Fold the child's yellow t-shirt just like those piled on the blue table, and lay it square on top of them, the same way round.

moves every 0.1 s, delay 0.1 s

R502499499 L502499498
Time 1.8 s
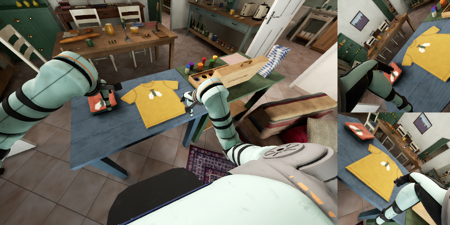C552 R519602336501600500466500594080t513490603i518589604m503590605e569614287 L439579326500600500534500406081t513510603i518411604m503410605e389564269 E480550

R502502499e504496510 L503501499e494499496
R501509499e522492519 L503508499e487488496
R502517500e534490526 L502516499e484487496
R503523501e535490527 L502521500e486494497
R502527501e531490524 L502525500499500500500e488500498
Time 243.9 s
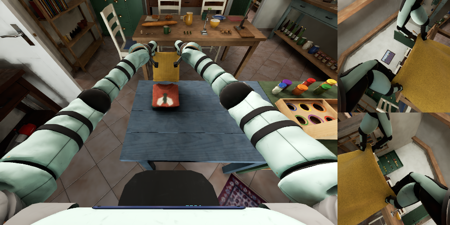C555 R509586420502577564461441571002t513529604i518543606m504544607e546562307 L474586419502577564465560428002t514472605i518457606m503457607e435568307 E500550

R501508498 L501507498
R501507497501500500500 L500506498501500500500
R500505496 L500505498
R501504496 L500504498
L500501497501500500500
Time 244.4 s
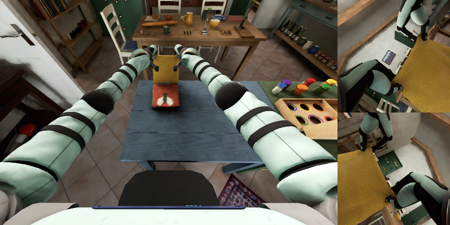C555 R509591421501576566461440570002t513529604i518543606m504544607e543562307 L474591420502576565465561429002t514472605i518457606m503457607e437569306 E500550

R501498496
hold
hold
hold
hold
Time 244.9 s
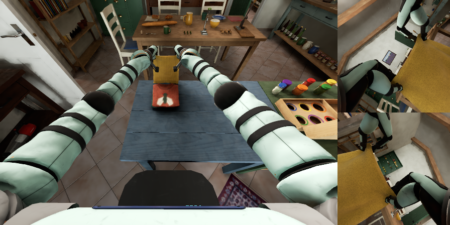C555 R509591421501576566461440570002t513529604i518543606m504544607e542562307 L474591420501575566465562430002t514472605i518457606m503457607e438570306 E500550

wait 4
R500499493 L500498495
R500500490501499500500 L499499492
R501500489 L499500490
R501500488501500500500 L500500490
R501501487 L500500489501500499500
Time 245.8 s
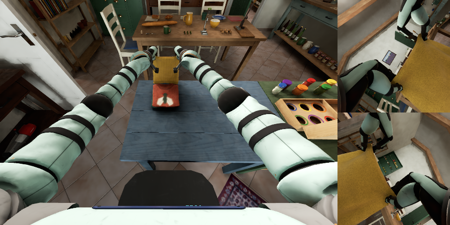C555 R509592418501575566460440569002t513529604i518543606m504544607e549570305 L474592417501575566465562430002t514472605i518457606m503457607e434574304 E500550

R500501487501500500500i495471483 L499501487
R500500486 L499501487501500500500
R501500485501500500500 L500500486
R501500485t505538478m501484490 L500499485501500500500
R501500485501499500500e510510494 L500499485
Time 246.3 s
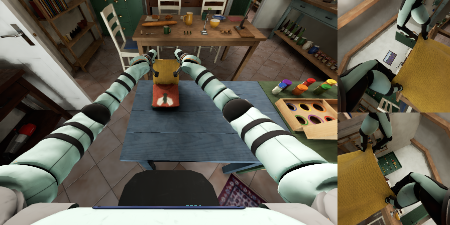C555 R509593412502574567460439569002t513529604i519543606m504544607e554577302 L474593412502575567465563430002t514472605i518457606m503457607e431581301 E500550

R500499484502500500500e510510494 L500500485501500500500
R500499484e508511493 L499500484502500500500
R500500484 L499499484
R500500485501499500500 L500499485e492508494
R500500486 L500500486501500500500
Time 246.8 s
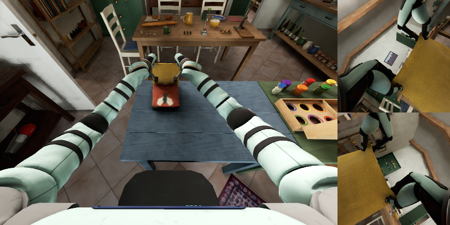C555 R509594404502573568460438567002t513529604i519543606m503544606e559585298 L474594404502573568465564432002t514472605i518457606m503457607e427589296 E500550

R500499486501500500500 L500499486
R501498487 L500498487i496528484
R501498488 L500499488
R500498489501500500500 L500498489501500500500
R500498491 L499498491
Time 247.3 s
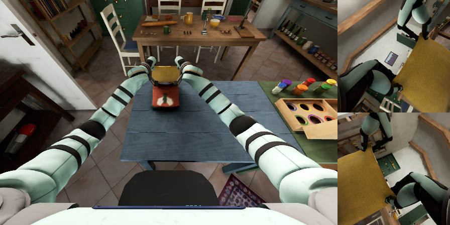C555 R509594397502572569460437566002t513529604i519543606m503544606e563591294 L474594397502573569465565432002t513472605i518458606m503457607e423594292 E500550

R500499495 L500498495
L500499498
hold
hold
L500498498
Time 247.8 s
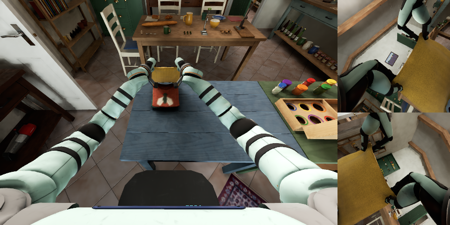C555 R509594395502572570460437566002t513529604i519543606m503544606e563592293 L474594395501572569465565433002t513472605i518458606m503457607e423595291 E500550

hold
hold
R501499495 L500499495501501500500
R500500491 L500500492
R500501489501500500500 L500500489
R500501488 L499501488501500501500
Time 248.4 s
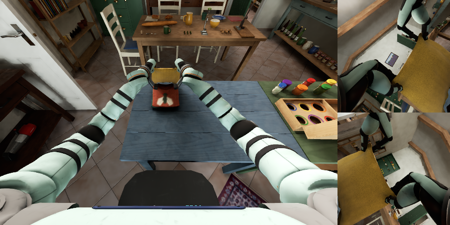C555 R508595393502571570460436566002t513529604i519543606m503544606e564594291 L474595392502572570465566433002t513472605i518458606m503457607e422597289 E500550

R500502488501500500500 L500502487
R500503487 L500503487501500500500
R500504486501500500500 L500505486502501500500
R500505486 L500505485
R500506486501500500500 L500505485501500500500
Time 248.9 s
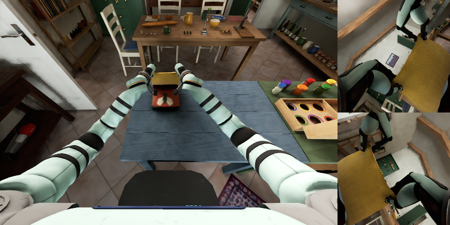C555 R508597387502570571460435565002t513529604i519543606m503544606e565598287 L474597386502570571464567435002t513472605i518458606m503457607e421601284 E500550

R500506485502500501500 L500506485501500500500
R501507485 L500507485502500500500
R501508485501500500500 L500508485
R500510485501500500500 L500509485502500500500
R500511485502500500500 L500511486
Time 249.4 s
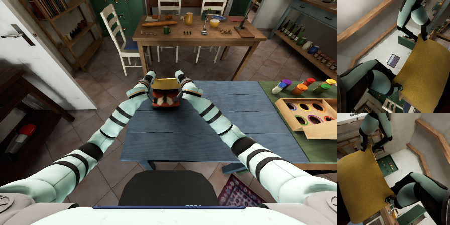C555 R508602378501569573461434564001t513529604i519543606m503544606e566606279 L474602378502568573464569437002t513472605i518458606m503457607e420609275 E500550

R500511486 L500511486501501500500
R501511486501500500500e503507488 L500511487501501500500
R501511487501500500500e503506489 L500511488501500500500
R500511489502500500500e500507489 L500511489501500500500
R500511490 L500511489501500500500
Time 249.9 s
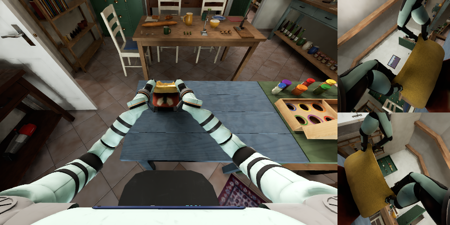C555 R508610372501567575461432562001t513529604i519543606m503544606e567611272 L474610371502567574464570438002t513472605i518458606m503457607e420613268 E500550

R500510491 L500510490501500500500
R500509492 L500509492
R501509492501500500500 L500509492501500500500
R501508493 L500508493
R500507494 L500508494e499502495
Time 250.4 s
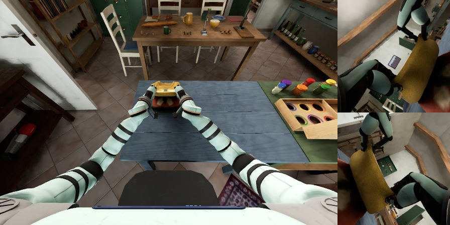C555 R508616368501566575461431561001t513529604i519543606m503544606e566614266 L474616367502566575464571439002t513472605i518458606m503457607e421616262 E500550

R500506495 L500506495
R500505496 L500505496
R500502497 L500503497
hold
R501499499
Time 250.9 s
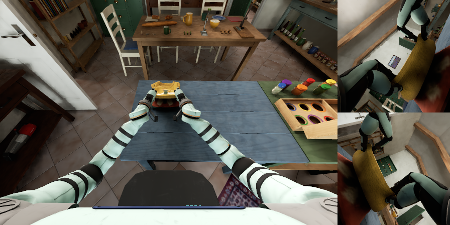C555 R508618366501566575461431561001t513529604i519543606m503544606e566615264 L474619366502566575464571439002t513472605i518458606m503457607e421617260 E500550

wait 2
R500498499
R500498500 L500498500
hold
R500498500 L500498500
hold
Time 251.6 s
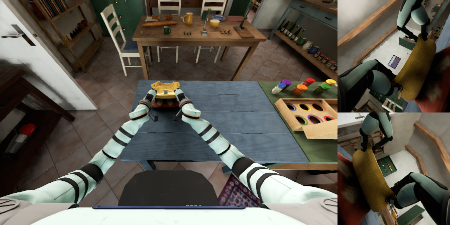C555 R508618367501566575461431561001t513529604i519543606m503544606e566615265 L474618366502566575464571439002t513472605i518458606m503457607e421617260 E500550

hold
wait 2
R501500497501500500500 L499501497501500500500
R501503495 L499503496
R500504495501500500500 L500504495502500500500
R500505494501500500500 L500505494
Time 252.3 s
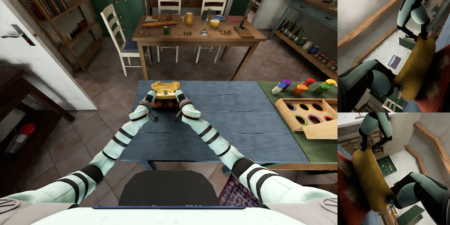C555 R508619366502565576461431560001t513529604i519543606m503544606e566615263 L474619366502565576464571440002t513472605i518458606m503457607e421618259 E500550

R501506494502500500500 L500506493501500500500
R500507494 L500506493502500500500
R500508494502500500500 L500507494
R500508494 L500508495502500500500
R501508494502500500500e500502495 L500508495502500500500
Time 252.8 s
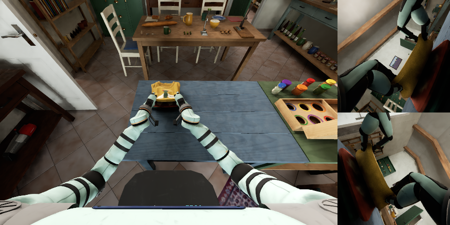C555 R508624363502563578461429558001t513529604i519543606m503544606e564618258 L474624363502563578464573442002t513472605i518458606m503457607e425620253 E500550

R501507495e502501497 L500508495502500500500
R501507496502500500500e501500498 L500506496
R500506496e501500499 L500506496501500500500
R500505497501500500500e500501498 L500505496502500500500
R500504497 L500504497
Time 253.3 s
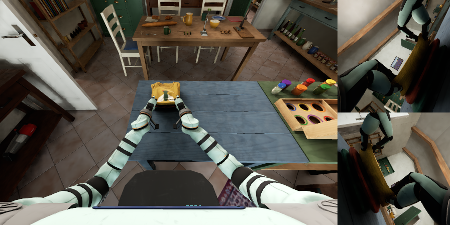C555 R508629361502561580461427556001t513529604i519543606m503544606e564619256 L474629361502560580464575444002t513472605i518457606m503457607e429622248 E500550

R500502498501500500500 L500502498
hold
hold
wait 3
Rt504536480i495473484m501485491 Lt504462479i496526484m501515490
R500498499t502523490i498486493m501495495 Lt502475490i498513494m500505495
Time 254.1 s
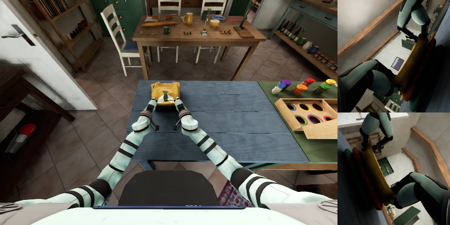C555 R508630361502560580461427556001t513529604i519543606m503544606e564619256 L474630360502560580464575445002t513472605i518457606m503457607e430622247 E500550

R500497500t500499499i499507500m500512500 L499498500t500499498i500492499m500487499
Rt499486500i500519500m499519499 Lt499513500i500481500m500481499
R501498499t500483500i502520499m500518499 L500498499t499516500i496482499m501483499
Rt500484500i501518498m500512499 Lt499516500i496482498m500488499
Rt500494500i500507499m500505500 Lt500508500i498493500m500495500
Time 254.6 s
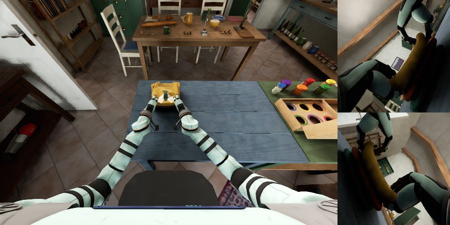C555 R509629361502560580461427556031t512517604i518561606m504562605e564619256 L474630361502560580464575445030t513482605i518440605m504438605e430622247 E500550

Ri500501500m500501500 Lt500502500i500498500m500499500
Lt500499500
L500498500
R500498500t500501500i500499500 L500497500t500499500
R500497500 L500497500
R500496500 L500497500
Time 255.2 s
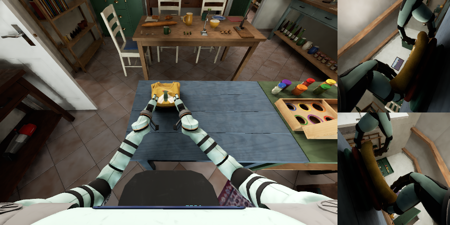C555 R508629361502560580461427556038t513514604i518565605m504565605e564619256 L474629361502560580464575445038t513486604i518436605m504436605e430622248 E500550

L500497500
R500497500 L500497500
R500497500 L500497500
R500497500
R500497500 L500497500
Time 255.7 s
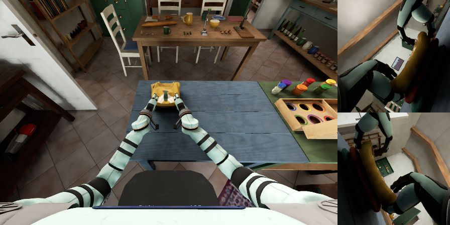C555 R509628362502560580461427556037t513515604i518564605m504565605e564619257 L474628361502560580464575445038t513486604i518436605m504436605e429622249 E500550

hold
R500497500
L499498500
hold
L500498499
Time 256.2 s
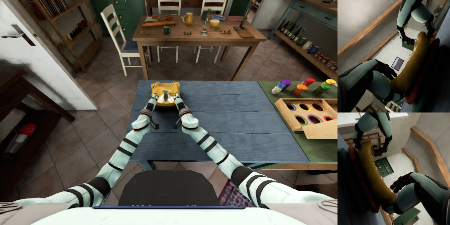C555 R509628362502560580461427556037t513515604i518564605m504565605e564618257 L474628362502560580464575445038t513486604i518436605m504436605e429622249 E500550

hold
hold
R499499496499500500500 L500498497
R499499493 L500498494
R500498491 L499498491499500500500
R500498490 L499498490
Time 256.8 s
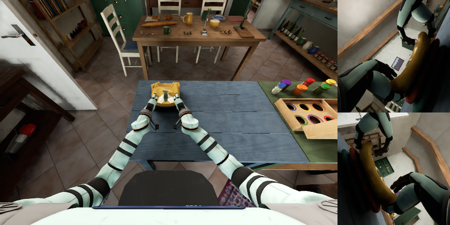C555 R508628360502561579461427556037t513515604i518564605m504565605e565619255 L474628360502560580464575444038t513486604i518436605m504436605e428622247 E500550

R500498490499500500500 L499499490499500501500
R501498489 L498498489
R502499488498500500500 L498498488499501501500
R502498488498500500500 L499498488498501501500
R502498487498500500500 L498498488497501501500
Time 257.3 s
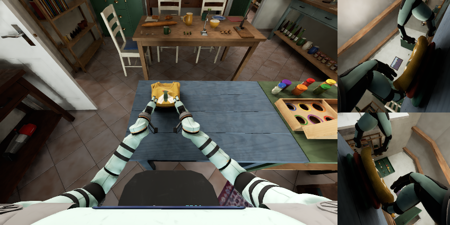C555 R509628354502563578461429558037t513515604i518564605m504565605e567620251 L473628354502562579463573443038t513486604i518436605m504436605e424622244 E500550

R503498487497500500500 L498498487497501501500
R503496487496499500500 L498496487496501501500
R504494487495499499500 L496494488495501501500e480495503
R506491488494499499500 L495491489494502502500
R506489489493499499500 L494489490493502502500
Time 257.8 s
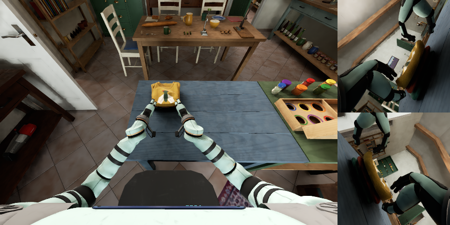C555 R510627348501567574460433562037t513515604i518564605m504564605e571620249 L471627348502567574460568439038t513486604i518436605m504436605e417621243 E500550

R506487489492499499500 L494487490492502502500
R506486489491499499500e514493509 L493485491491503502500
R506486491491498498500e513493511 L493486492491503502500
R506487492492498498500e509494509 L494487493492502502500
R506488493493499499500 L495488494493502502500
